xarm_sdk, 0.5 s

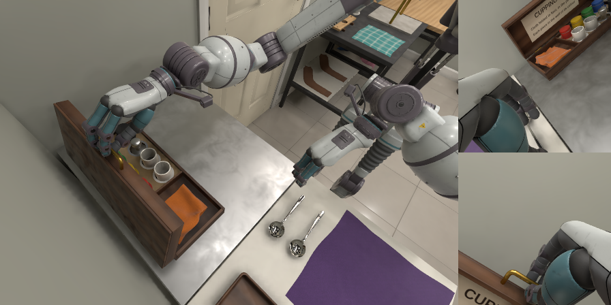R 872 -419 249, 72 -1 -70, 70 0 72, 2, tips 22 47 152, 30 69 153, 6 70 153. L 520 -81 127, 7 -2 -100, -97 24 -7, 50, tips 21 -23 153, 30 -93 155, 6 -94 154. Base. Camera 931 -65 674, -45 -32 -83, -68 73 8
right.set_servo_cartesian([872.4, -419.4, 249.1, 134.2, 0.4, 89.9])
right.set_gripper_position(17)
right.move_thumb(22.2, 46.8, 152.1)
right.move_index(29.5, 69.4, 153.4)
right.move_middle(6.1, 69.7, 153.4)
left.set_servo_cartesian([519.5, -81.1, 126.5, -175.7, 0.1, -103.8])
left.set_gripper_position(358)
left.move_thumb(21.2, -22.8, 153.2)
left.move_index(30.1, -93.0, 154.6)
left.move_middle(5.9, -93.6, 154.5)
base.move(0.0, 0.0, 0.0)

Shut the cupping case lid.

right.set_servo_cartesian([767.6, -419.5, 194.8, 134.4, 0.3, 90.0])
right.set_gripper_position(0)
right.move_thumb(22.7, 59.1, 148.1)
right.move_index(29.2, 62.8, 151.3)
right.move_middle(6.3, 66.9, 152.1)
left.set_servo_cartesian([519.1, -81.3, 126.7, -175.7, 0.2, -103.8])
left.set_gripper_position(359)
left.move_thumb(21.4, -22.3, 153.2)
left.move_index(30.0, -92.7, 154.5)
left.move_middle(6.0, -93.7, 154.4)
base.move(0.1, 0.0, 0.0)
